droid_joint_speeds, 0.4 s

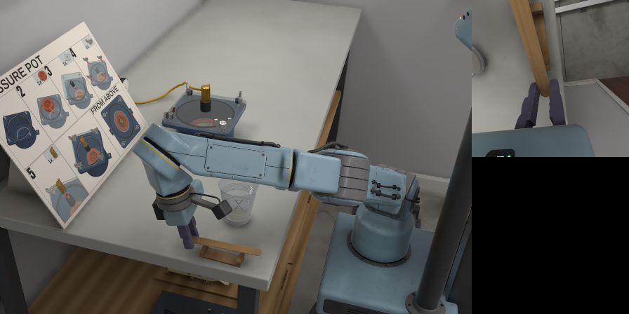R joints 103 -54 101 60 -1 146 -42, 418 444 33, -23 -1 -97, -5 100 0, 17. Torso joints 256. Camera 132 1173 732, 22 -81 -55, -96 -29 3

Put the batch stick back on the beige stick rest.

[-0.03, -0.07, -0.12, 0.13, 0.15, -0.02, 0.11, 1.00, 0.000]
